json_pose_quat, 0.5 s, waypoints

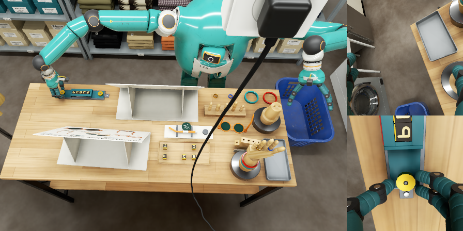R 251 -785 911, 0 0 -100, 100 0 0, 27, tips 0 -23 146, 12 21 147, -12 21 146. L 453 346 1170, 63 17 -76, -34 -82 -46, 126, tips 0 75 145, 12 -74 147, -12 -74 147. Base. Camera 960 -209 2066, -45 1 -89, -1 100 1
{"right": {"position": [0.251, -0.785, 0.911], "rotation": [0.000, 0.707, 0.707, 0.003], "gripper": 0.027, "thumb": [0.000, -0.023, 0.146], "index": [0.012, 0.021, 0.147], "middle": [-0.012, 0.021, 0.146]}, "left": {"position": [0.453, 0.346, 1.170], "rotation": [0.172, -0.906, 0.244, -0.299], "gripper": 0.126, "thumb": [0.000, 0.075, 0.145], "index": [0.012, -0.074, 0.147], "middle": [-0.012, -0.074, 0.147]}, "base": [0.000, 0.000, 0.000]}

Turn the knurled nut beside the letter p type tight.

{"right": {"position": [0.254, -0.784, 0.912], "rotation": [0.002, 0.213, 0.977, 0.001], "middle": [-0.012, 0.022, 0.146]}}
